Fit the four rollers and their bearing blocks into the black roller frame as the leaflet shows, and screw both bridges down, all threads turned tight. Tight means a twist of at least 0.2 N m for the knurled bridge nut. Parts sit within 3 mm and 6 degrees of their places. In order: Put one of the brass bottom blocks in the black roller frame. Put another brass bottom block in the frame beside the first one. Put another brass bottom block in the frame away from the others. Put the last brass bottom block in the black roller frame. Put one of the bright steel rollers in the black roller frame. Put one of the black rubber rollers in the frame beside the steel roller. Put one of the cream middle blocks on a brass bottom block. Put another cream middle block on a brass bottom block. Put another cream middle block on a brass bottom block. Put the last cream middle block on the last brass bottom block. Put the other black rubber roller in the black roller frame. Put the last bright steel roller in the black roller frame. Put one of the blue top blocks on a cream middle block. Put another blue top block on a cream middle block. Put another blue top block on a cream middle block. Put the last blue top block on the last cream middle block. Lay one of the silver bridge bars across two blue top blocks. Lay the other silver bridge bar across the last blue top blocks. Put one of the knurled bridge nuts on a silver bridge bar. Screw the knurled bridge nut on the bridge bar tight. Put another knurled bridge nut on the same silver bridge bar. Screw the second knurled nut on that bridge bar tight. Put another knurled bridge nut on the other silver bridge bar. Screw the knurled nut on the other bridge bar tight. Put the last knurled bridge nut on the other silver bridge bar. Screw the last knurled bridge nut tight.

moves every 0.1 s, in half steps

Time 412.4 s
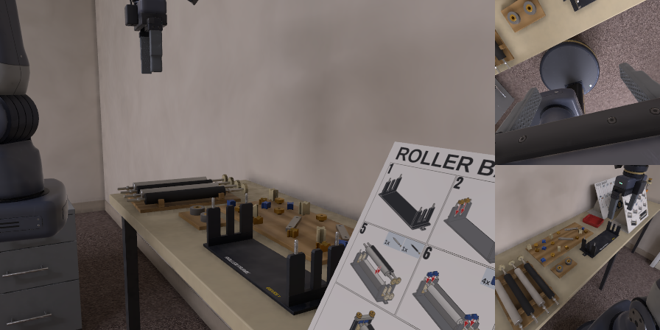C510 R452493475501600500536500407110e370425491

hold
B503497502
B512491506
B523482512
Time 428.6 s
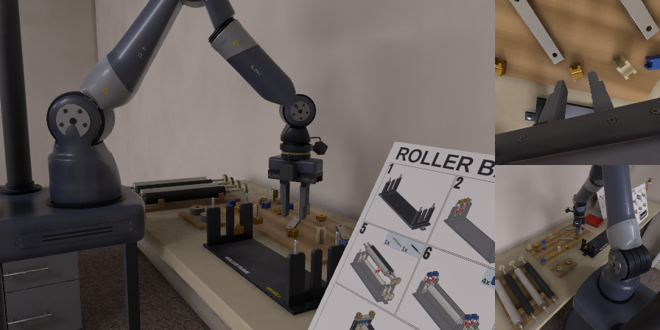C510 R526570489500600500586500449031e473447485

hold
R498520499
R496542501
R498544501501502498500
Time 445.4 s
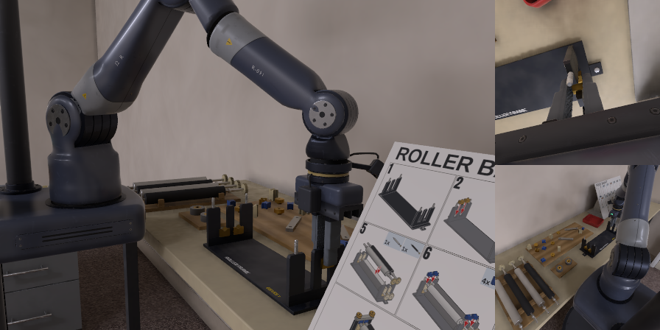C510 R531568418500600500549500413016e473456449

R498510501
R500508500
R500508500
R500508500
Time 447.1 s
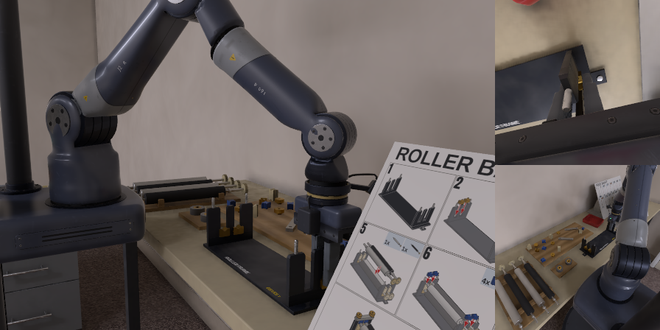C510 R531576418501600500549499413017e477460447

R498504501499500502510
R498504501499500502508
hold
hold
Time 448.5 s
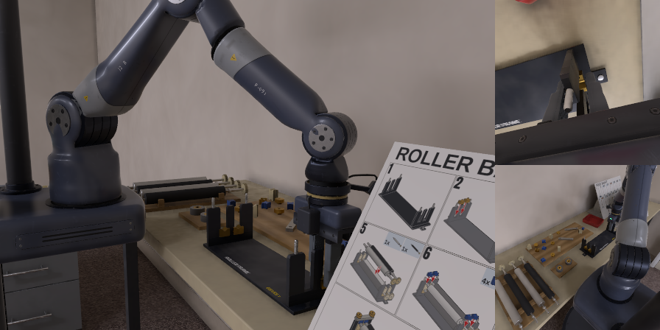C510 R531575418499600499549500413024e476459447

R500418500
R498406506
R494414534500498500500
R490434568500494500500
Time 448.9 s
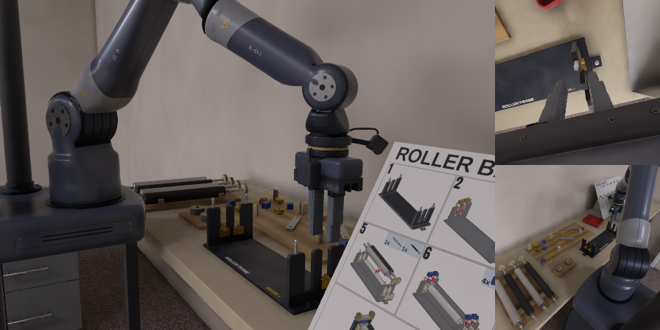C510 R530556421500600499550499413031e469450453

R488462593500492500500
R487482605502490501500
R485494610502488501500
R486498609500488500500
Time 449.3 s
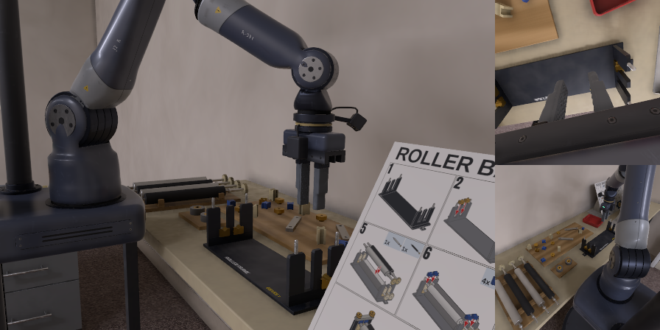C510 R527551443500600500556500417031e464442465

R486498609500488500500
R485498610502486501500
R485500610502486501500
R486500607500486500500
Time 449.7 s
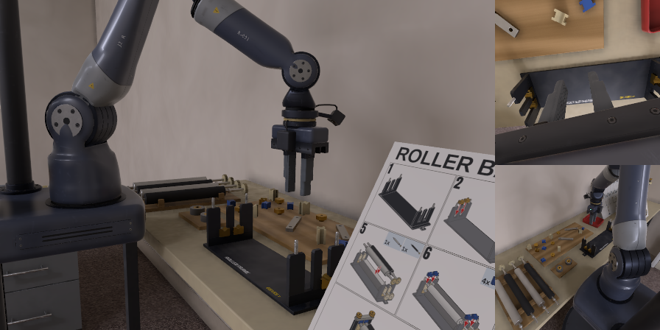C510 R524551467500600499564500423031e461438475

R486498609500486500500
R486498609502486501500
R486500607502484499500
R486500609502484499500
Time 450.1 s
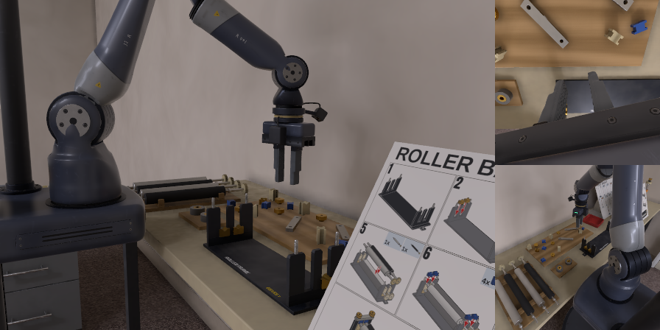C510 R521551491500600499572499431031e458437486

R486500609502486501500
R485498610502486501500
R486500609500486500500
R486500609500486500500
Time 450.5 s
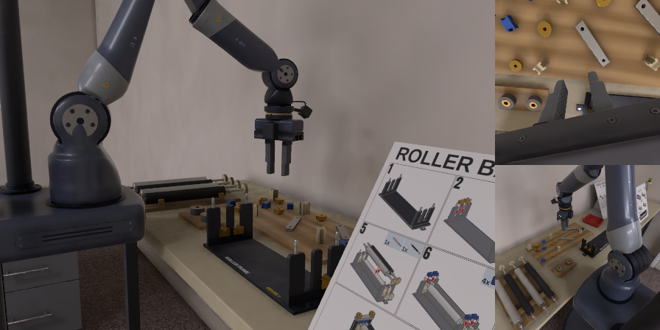C510 R517551516500600499579499439031e457437496

R486502609502486501500
R486504607502486501500
R486508607502486501500
R486518607502486501500
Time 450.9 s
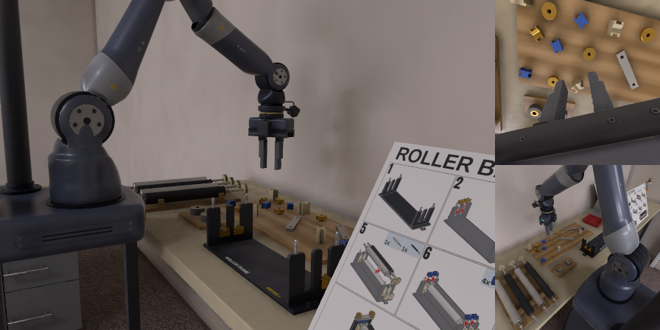C510 R514552540500600499586500448031e458441507

R487532596502488501500
R488546586502490501500
R491554558502492499500
R495558530501492498500
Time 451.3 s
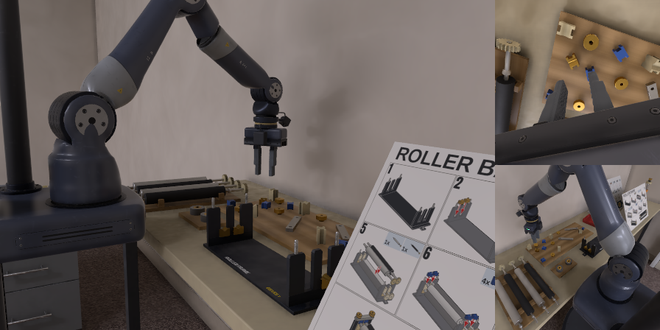C510 R512562558500600500589500455031e462448518

R499550510
R499536502
R499516498
R499504498
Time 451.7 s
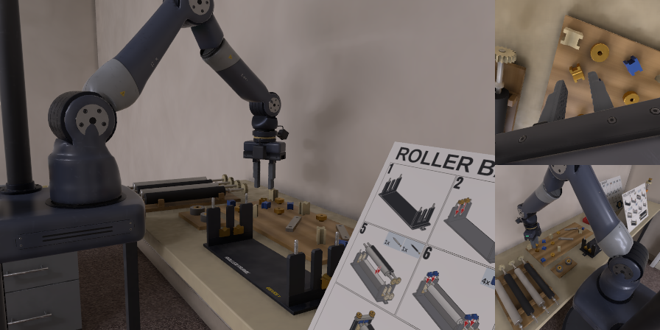C510 R511570560500600499590500457031e465453522

hold
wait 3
R499498496
hold
hold
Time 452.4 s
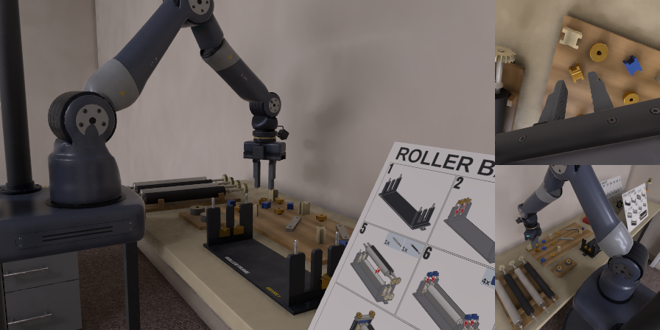C510 R511570559500600499590500457031e465452522

hold
R497514497502494501500
R495528496502488501500
R497532497500488500500
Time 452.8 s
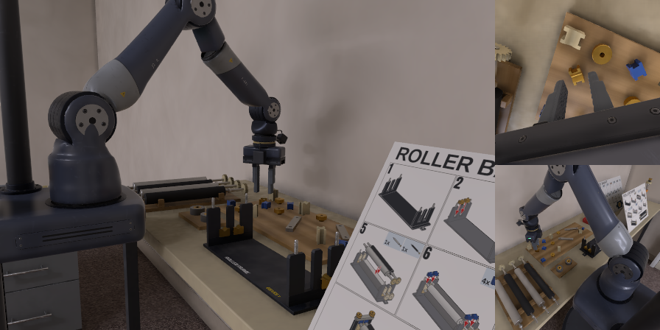C510 R511574559500600500593500462031e466454522

R497532497500490500500
R497526497
R499518498
R500510500
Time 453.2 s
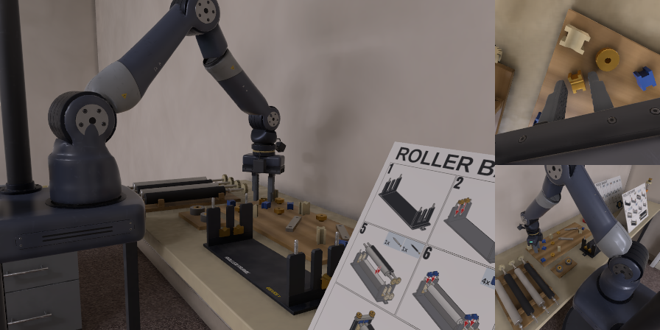C510 R511580559500600500594500465031e468457524

R500502500
hold
R499498498502500501477
hold
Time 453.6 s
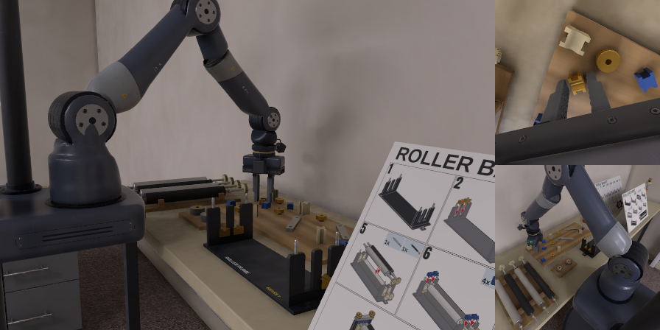C510 R511580559500600500594501465027e469457524

hold
hold
hold
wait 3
R498474499
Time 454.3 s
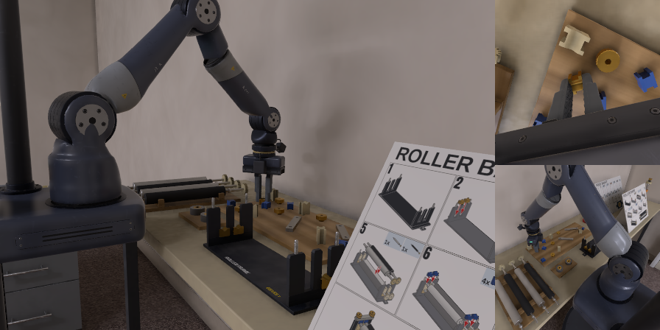C510 R511580559499600501594501465017e469457524

R499446498
R499420489500502500500
R502408480500506500500
R502410459500510500500
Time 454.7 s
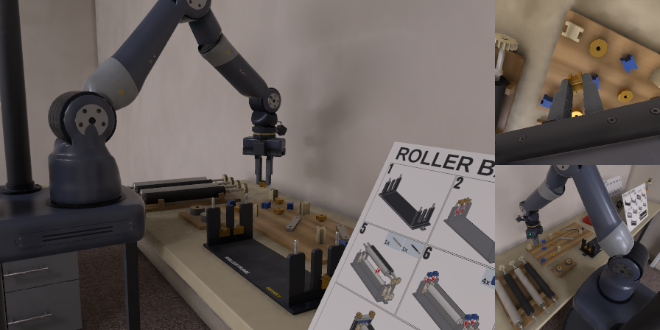C510 R511564557500600501593500463017e463449518

R503418436498512499500
R505438414498514499500
R507460402499514502500
R509478394499514502500
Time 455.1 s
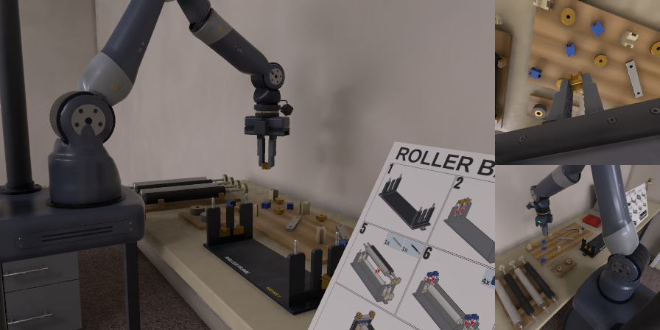C510 R512551540500600501589500454017e456439506

R508490392500514500500
R507496394500514500500
R508498392498516499500
R508500392498516499500
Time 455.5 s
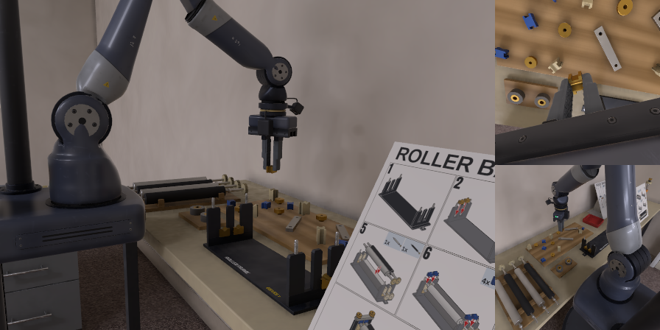C510 R515549516500600501583501444017e455436495

R508500392498514499500
R508498392498514499500
R508500392498516499500
R508500392500516500500
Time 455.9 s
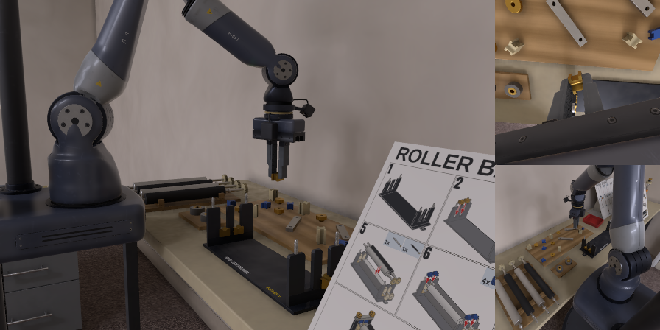C510 R517550493500600501576500435017e455435486

R509500390500516500500
R509500390498516499500
R508500392498516499500
R507498394498516499500
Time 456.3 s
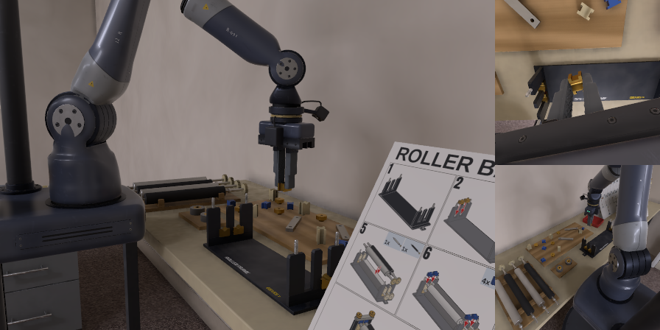C510 R519550469500600501568500426017e456436476

R507498394498514499500
R507500394499514502500
R508500392499514502500
R508500392498514499500
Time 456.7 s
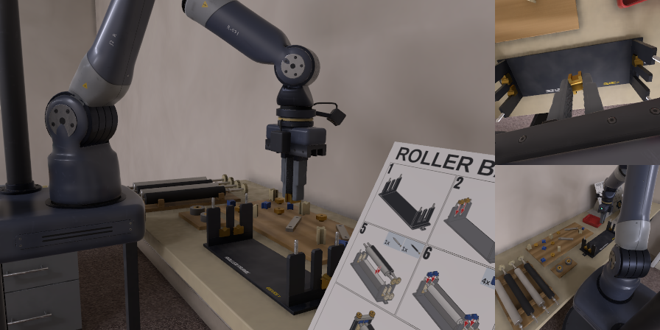C510 R521550445499600501559501419017e459439466

R507500394498514499500
R508504398498512499500
R507510402500510500500
R506520420500508500500
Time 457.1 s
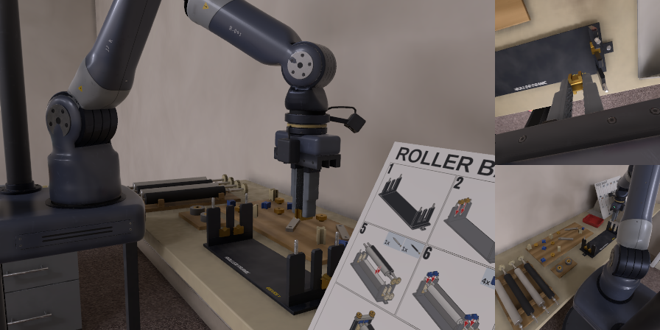C510 R523551422500600501551501414017e463444454

R503530442498506499500
R501532469
R499528489
R500516500
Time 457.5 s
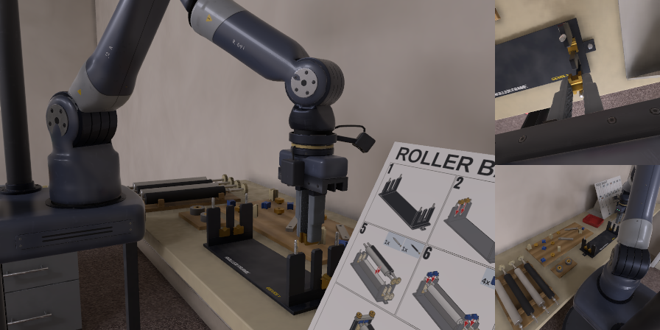C510 R524558414500600500549500413017e466449449

hold
hold
hold
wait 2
R499500504
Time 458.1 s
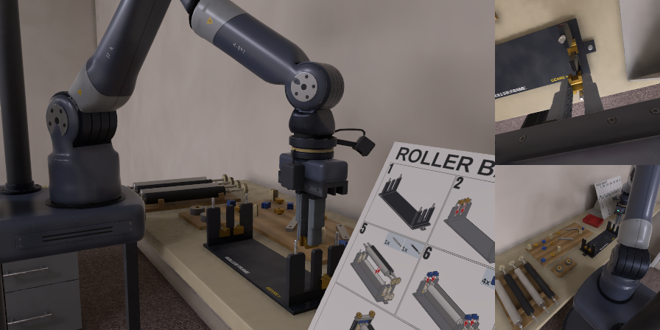C510 R524558414500600500549500413017e466449449

hold
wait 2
R498500499
R496504499
R496508499
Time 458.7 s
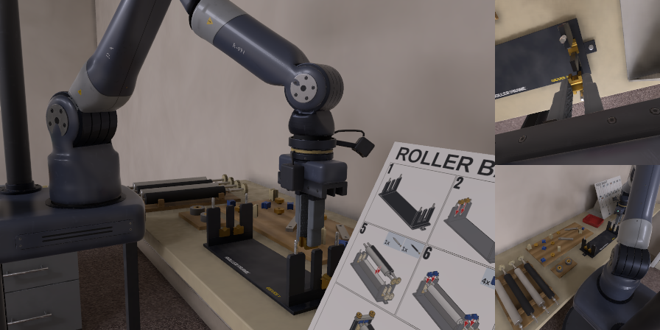C510 R524559414500600500549500413017e466450449

R498510499
R500510500
R499510502
R499508502
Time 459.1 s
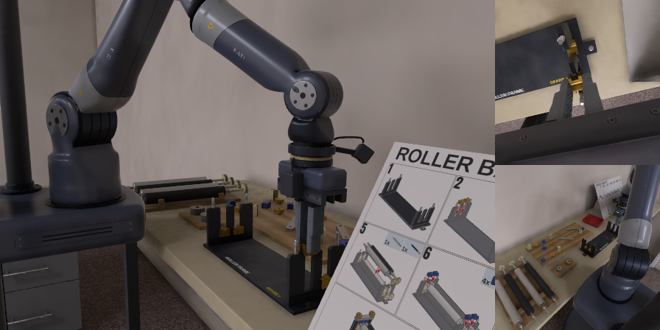C510 R524561414500600500549500413017e467451448

R500508500
R498510499
R498510499
R498510501
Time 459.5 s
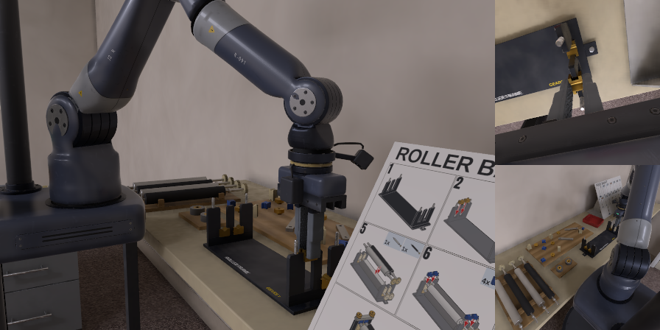C510 R524564414500600500549500413017e468452448

R498510501
R498510501
R498510499
R500510500
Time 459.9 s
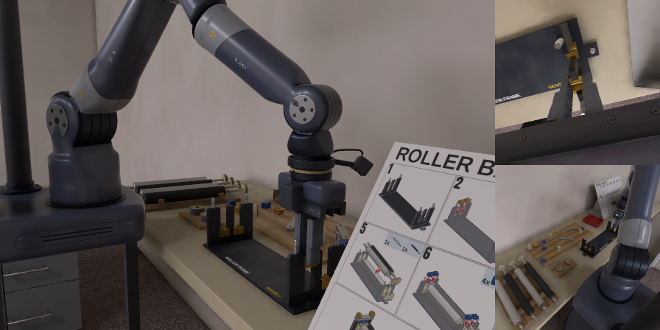C510 R524566414500600500549500413017e469453447

R500510500
R498510501
R498510501
R498510501
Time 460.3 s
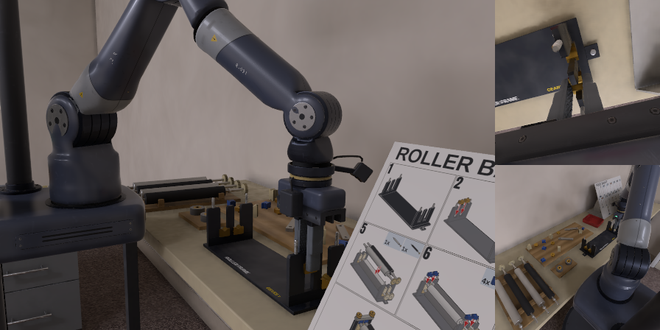C510 R524569414500600500549500413017e470454446

R498510499
R498510499
R498510499
R498508501
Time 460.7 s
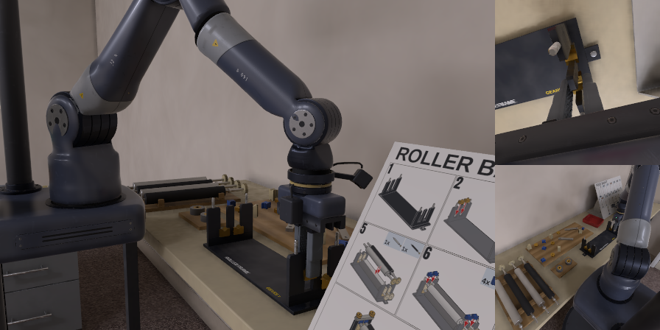C510 R524571414500600500549500413017e471455446

R498508501
R498510501
R498510501
R498510499
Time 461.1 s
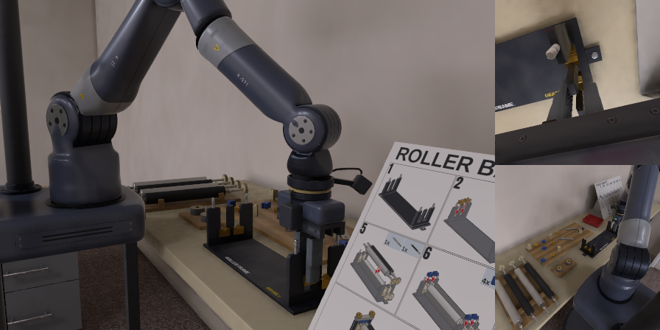C510 R524573414500600500549500413017e472456445

R500510500
R500510500
R498510501
R498506501
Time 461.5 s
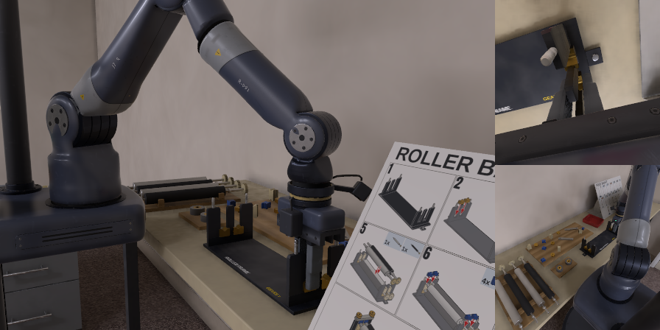C510 R524576414500600500549500413017e473458445

hold
hold
R498500499500500500510
R498498499500500500508
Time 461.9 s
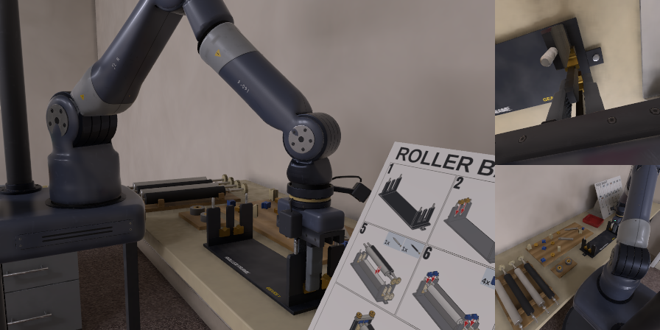C510 R523576414500600500549500413022e473458444

hold
R499498502
hold
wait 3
R500474500
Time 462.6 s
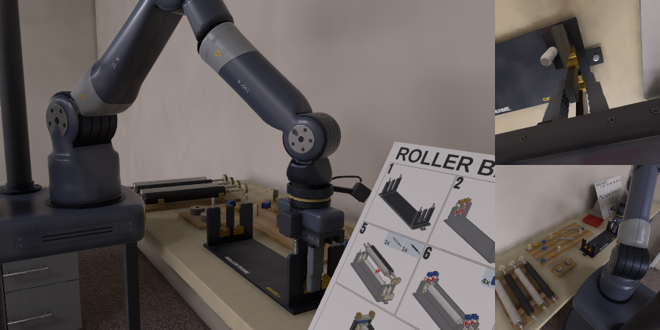C510 R523576414500600500549500413025e473458445

R500448500
R500420500
R496408505500500500519
R488414532
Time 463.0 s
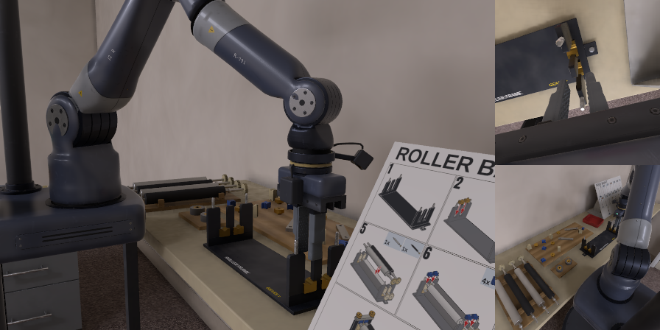C510 R524564414500600500549500413025e467450448

R481434563
R474460586
R470480599
R467494603
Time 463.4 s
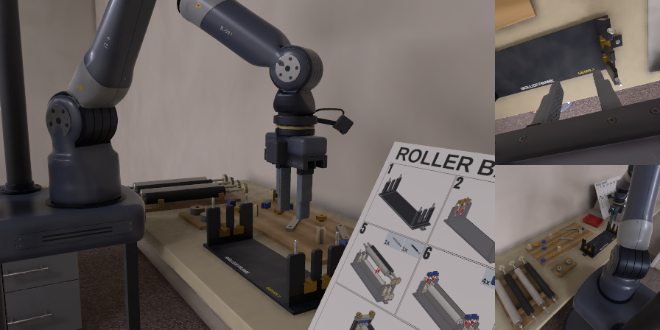C510 R519551429500600500549500413044e459440460

R467498603502502501500
R467498603
R468498603
R468498603500502500500
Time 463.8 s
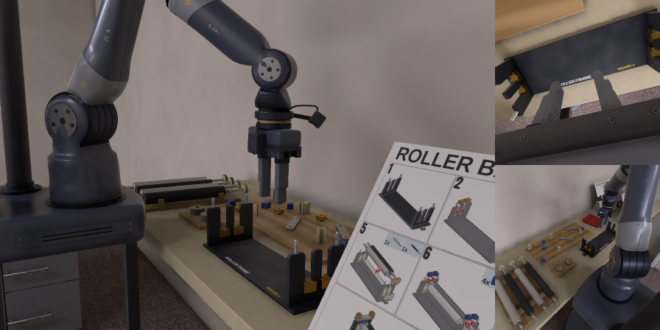C510 R511551454500600500548500412044e452434470

R467500603
R467500603
R468500603
R468498603
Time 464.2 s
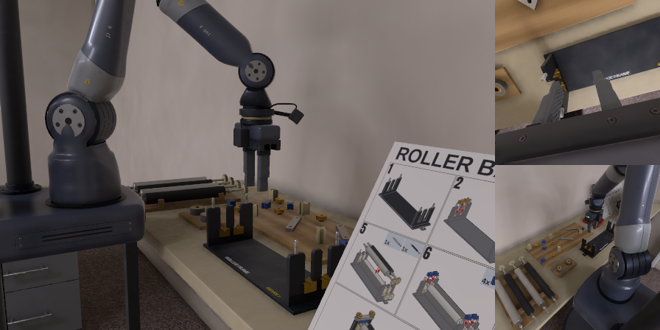C510 R504551474500600499547499412044e446431480

R468498603502502501500
R468498603
R469500601
R468500603500502500500
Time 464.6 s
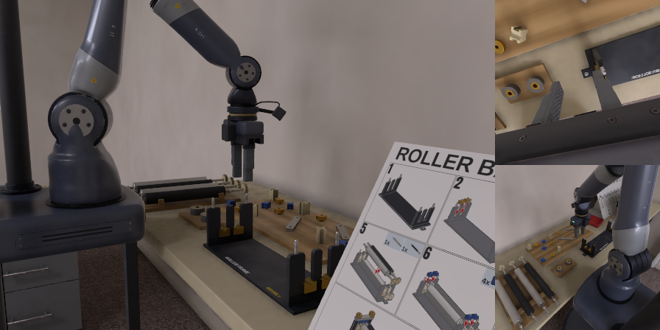C510 R496551499500600500547500411044e441430487

R469500601
R468500603
R468500603
R468500603502502501500
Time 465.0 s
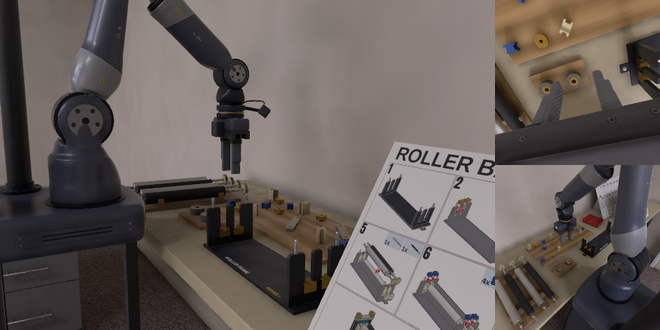C510 R488551521500600499546499411044e439430495

R470500604
R470498604
R468500605502502501500
R468500603
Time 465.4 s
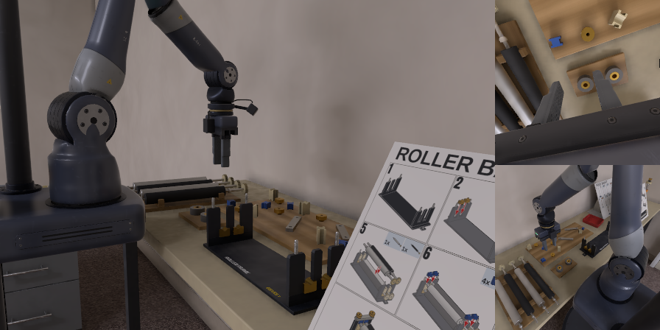C510 R481551544500600499544499410044e439432504

R470502604
R471504602
R468510603
R470518599502502501500
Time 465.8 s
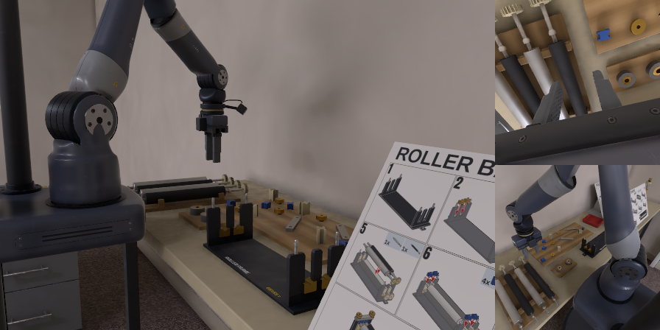C510 R475552564500600499544499410044e439436517

R473526588
R480536567
R486542546
R494540525
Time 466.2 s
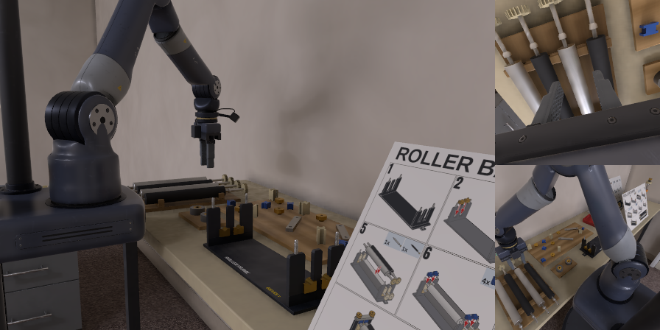C510 R469560582500600499543500410044e440443529

R498532508
R500516500
hold
hold
hold
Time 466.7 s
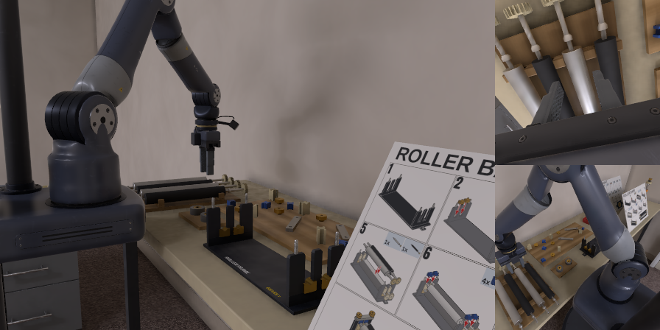C510 R468564584500600500543500410044e441445532

hold
R499498496
R500498494
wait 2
R501498498
hold
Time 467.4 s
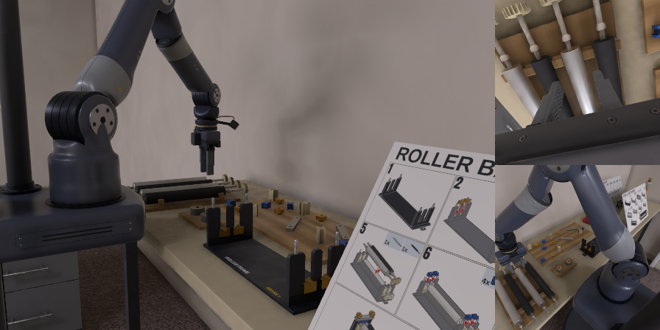C510 R469564583500600500543500410044e441445531

R497500497
R484504491
R467508484
R453512477
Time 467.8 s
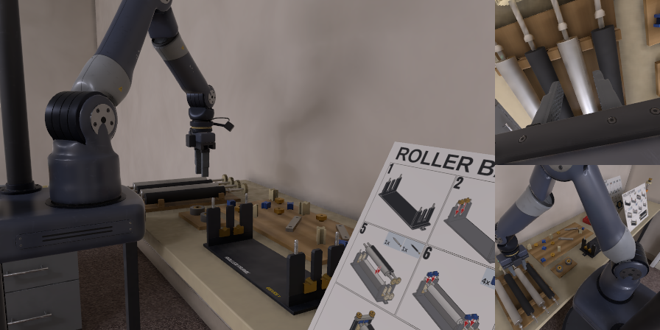C510 R464566581500600500543500410044e440444531

R447514474
R445520475501502498500
R451526477
R463534483
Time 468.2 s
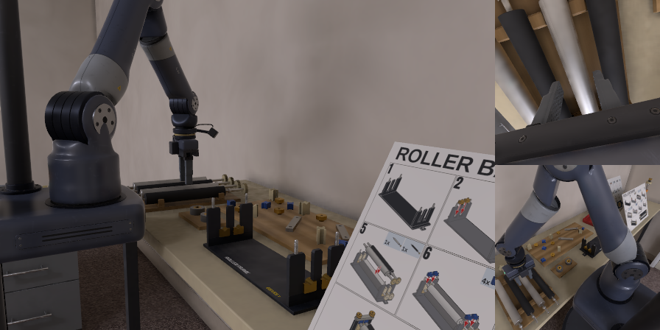C510 R453571576501600500542500409044e435443531

R477538487
R490534493
R497526497
R499512498
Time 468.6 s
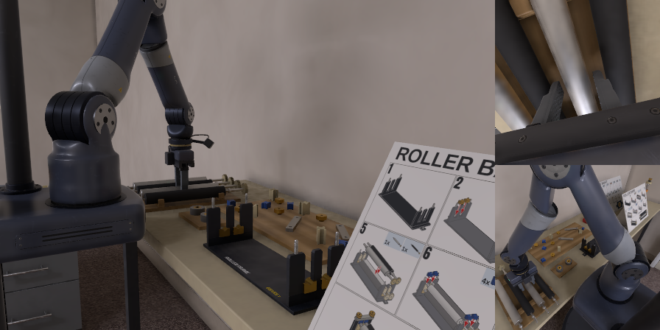C510 R450578575501600500542500409044e435446535

hold
hold
R501500498500500500476
hold
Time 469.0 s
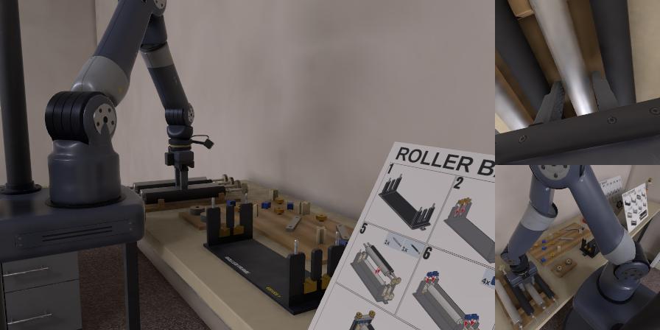C510 R450578575501600500542500409035e435446536

hold
hold
hold
hold
R501474498
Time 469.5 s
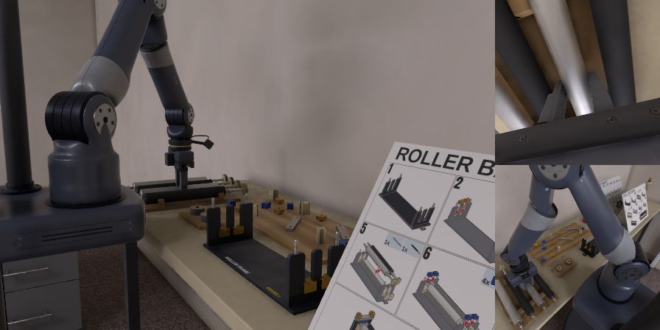C510 R450578575501600500542500409032e436446536

R501448498
R502420494500504500500
R506402487500508500500
R515402471500516500500
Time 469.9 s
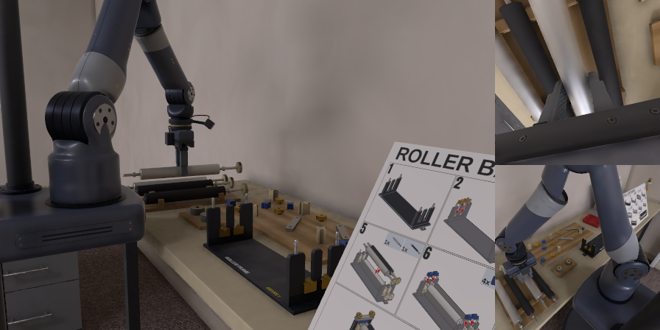C510 R451560573500600500538500408032e432438525

R524412449500524500500
R532434428500528500500
R540454416500530500500
R545474407500530500500
